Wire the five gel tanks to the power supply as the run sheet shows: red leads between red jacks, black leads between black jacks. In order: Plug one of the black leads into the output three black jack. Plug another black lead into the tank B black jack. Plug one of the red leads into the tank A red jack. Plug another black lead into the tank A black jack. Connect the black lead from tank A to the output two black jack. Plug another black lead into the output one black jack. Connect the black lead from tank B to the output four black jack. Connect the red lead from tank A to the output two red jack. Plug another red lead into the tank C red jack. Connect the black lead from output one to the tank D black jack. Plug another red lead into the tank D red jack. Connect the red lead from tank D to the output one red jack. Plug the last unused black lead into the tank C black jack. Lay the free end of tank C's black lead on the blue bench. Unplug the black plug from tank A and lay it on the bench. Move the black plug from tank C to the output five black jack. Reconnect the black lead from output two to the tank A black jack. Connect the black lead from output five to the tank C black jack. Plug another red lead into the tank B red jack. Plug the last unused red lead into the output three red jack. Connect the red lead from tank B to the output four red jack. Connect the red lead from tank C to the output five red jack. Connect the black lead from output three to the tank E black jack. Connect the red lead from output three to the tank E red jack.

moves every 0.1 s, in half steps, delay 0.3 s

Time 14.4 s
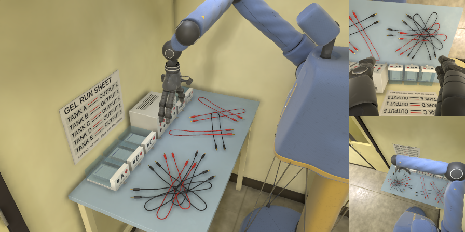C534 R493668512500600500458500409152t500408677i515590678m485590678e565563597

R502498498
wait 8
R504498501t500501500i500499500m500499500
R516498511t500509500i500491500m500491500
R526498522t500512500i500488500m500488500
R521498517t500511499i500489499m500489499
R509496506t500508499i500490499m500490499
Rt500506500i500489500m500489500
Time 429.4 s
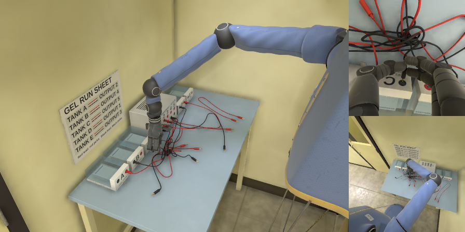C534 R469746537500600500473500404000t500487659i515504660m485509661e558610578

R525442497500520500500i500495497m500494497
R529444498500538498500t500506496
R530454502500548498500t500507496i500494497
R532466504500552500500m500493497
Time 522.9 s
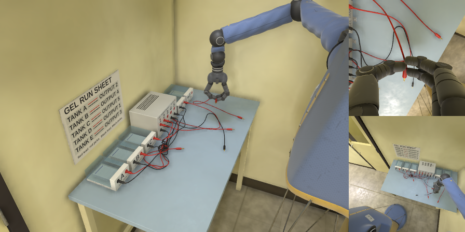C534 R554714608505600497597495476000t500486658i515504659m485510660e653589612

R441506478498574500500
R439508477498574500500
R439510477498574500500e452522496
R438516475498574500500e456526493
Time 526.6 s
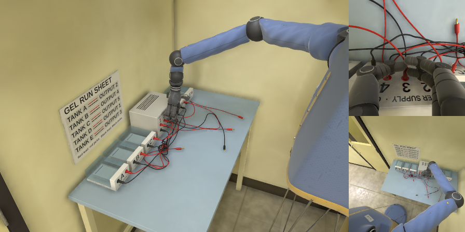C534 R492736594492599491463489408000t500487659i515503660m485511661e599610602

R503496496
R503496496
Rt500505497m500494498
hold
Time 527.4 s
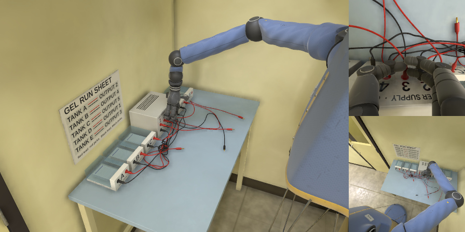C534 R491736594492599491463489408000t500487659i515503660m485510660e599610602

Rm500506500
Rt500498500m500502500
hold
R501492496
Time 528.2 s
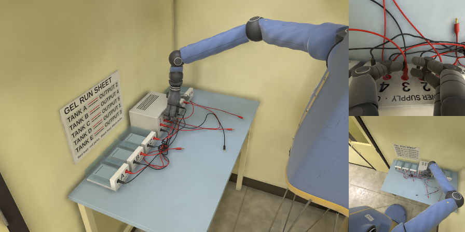C534 R491736594492599491463489408017t500480658i515519660m485519660e600610602

R513478435500464498500e486484497
R511492455502438498500e475482493
R509500467502428498500e469484492
R508500473500426498500e469486490
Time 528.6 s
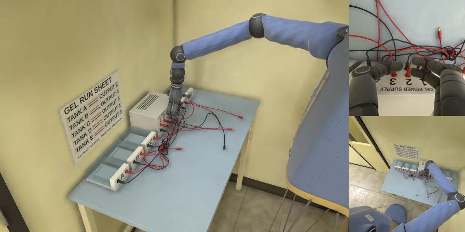C534 R494727583492599491469489405017t500480658i515519660m485519660e603606604

R509498475502426498500e469484490
R507496475502426500500
R508500473502424500500
R507498475502426500500
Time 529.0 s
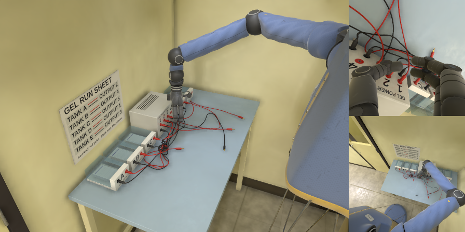C534 R496727577499600490524491403017t500480658i515519660m485519660e598602603

R507498477504426501500
R504498478504426501500e468478487
R505498476502426500500e468476487
R505498476502426500500e474482488
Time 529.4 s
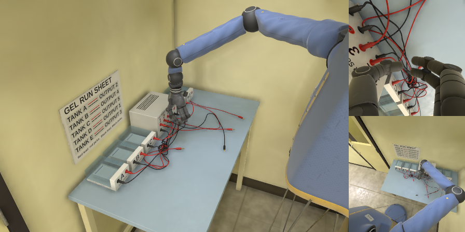C534 R497727572503600493573493432017t500480658i515519660m485519660e592597601

R505498476502426502500e479482492
R502498478502426502500
R501498478500426502500
R501498478500426502500
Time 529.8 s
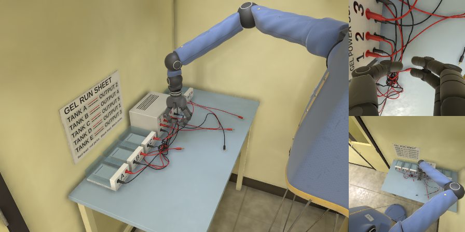C534 R498728568505600497598494483017t500480658i515519660m485519660e587592599

R499498477499428504500
R497498477499426504500e484482491
R497500477500426502500e478480487
R495498474500426502500e478478487
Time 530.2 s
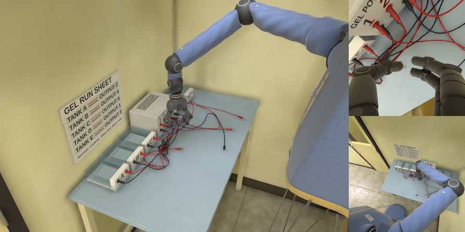C534 R498728563504600500592496540017t500480658i515519660m485519660e583587597

R493500474500426502500
R493500476497426504500
R491504474498426502500
R492508472498430502500
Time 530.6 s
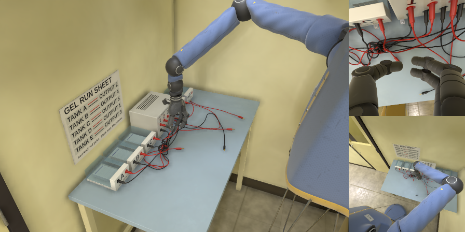C534 R497728559502600501555498583017t500480658i515519660m485519660e579582594

R489522463498442502500
R490538459498456502500
R495552464500478502500
R499558473e473542482
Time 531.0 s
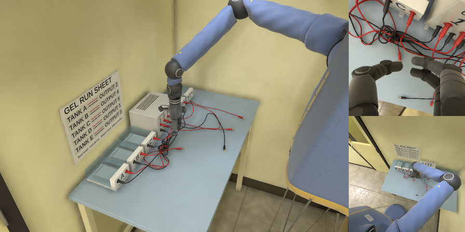C534 R494731553500600500503500600017t500480658i515519660m485519660e574579591

R504552482500500500500
R502536490
R501516496
hold
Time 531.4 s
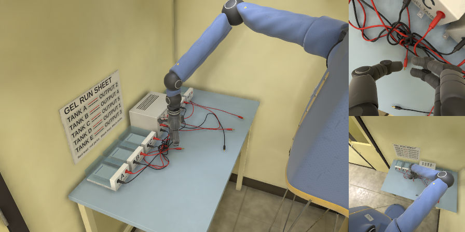C534 R493743546500600500488500599017t500480658i515519660m485519660e567585587

R501496496
hold
hold
hold
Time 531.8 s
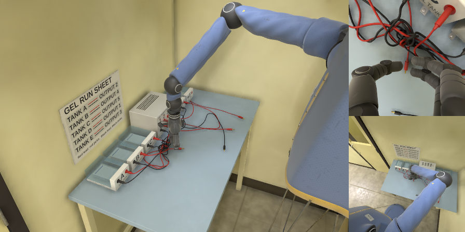C534 R493747546500600500488500599017t500480658i515519660m485519660e566589586

hold
hold
R502498498
R504498499
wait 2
R498500498
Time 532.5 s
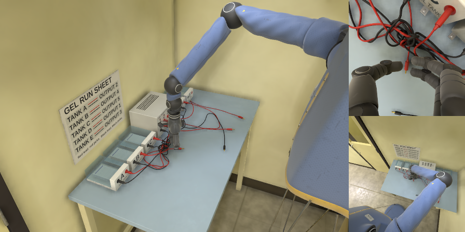C534 R493747546500600500488500599017t500480658i515519660m485519660e566589586

R498516498502504500500
R498534498502508500500e511564506
R498536500
R502530500500502500500
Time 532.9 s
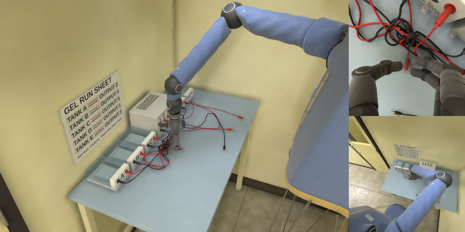C534 R494747546500600500488500599017t500480658i515519660m485519660e566589586

R498514498
hold
hold
hold
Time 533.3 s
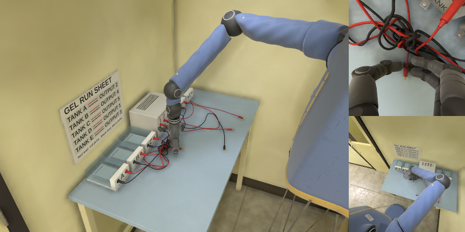C534 R493755546500600500492500600017t500480658i515519660m485519660e567598586

hold
Rt500506500i500495500m500495500
hold
Rt500505500i500495500m500495500
Rt500504500i500495500m500495500
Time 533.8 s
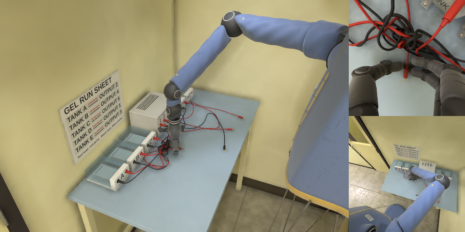C534 R493755546500600500492500600017t500480658i515519660m485519660e567599586

Ri500495500m500495500
Rt500498500i500494500m500500499
Ri500494499m500501499
Ri500494499
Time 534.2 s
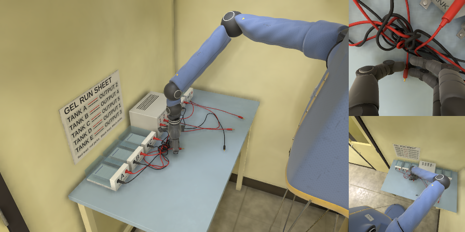C534 R493755546500600500492500600006t500486659i515515660m485514660e567599586

Ri500494499
Ri500494499
Rt500502500i500498499m500499500
Rt500504498i500497498m500498499
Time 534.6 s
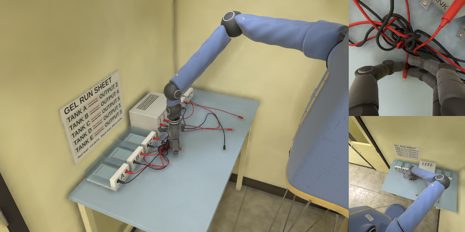C534 R493755546500600500492500600006t500484659i515511661m485513660e567599586

R501490496t500506497i500496497m500496498
R501476496t500505497i500495497m500496498
R501464496t500504498i500496498
R500456498
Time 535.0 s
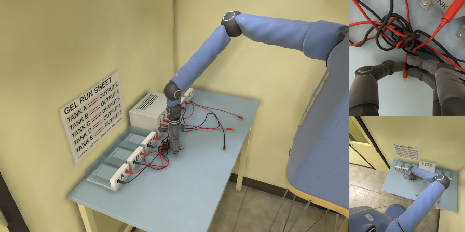C534 R493755546500600500493500600003t500485658i515509661m485513660e567599586

R500462498
Rt500504498m500496499
R500494498
Ri500497498
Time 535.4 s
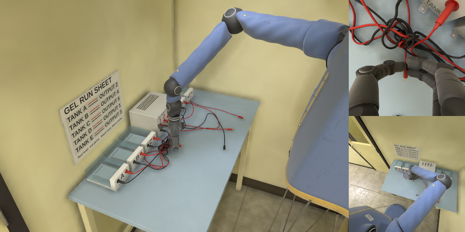C534 R493749546500600500492500600000t500487658i515507660m485512659e568594588

Rt500505498
R513494498m500496498
R535492501i500496498
R555490503m500495498
